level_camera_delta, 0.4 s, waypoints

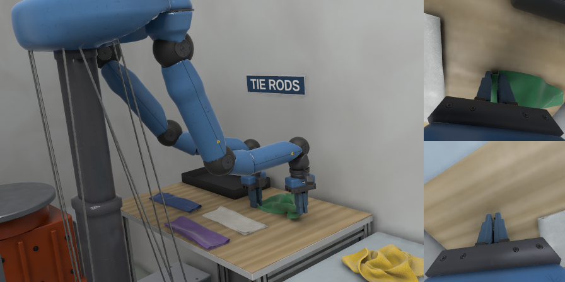R 255 632 1623, 0 100 0, -93 0 -38, 7. L 112 671 1833, 2 100 2, 77 -3 64, 17. Base. Camera 1544, -2 22 98, 100 9 0

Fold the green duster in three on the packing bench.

R500500500500500500497 L503502503500500500493 B500500500
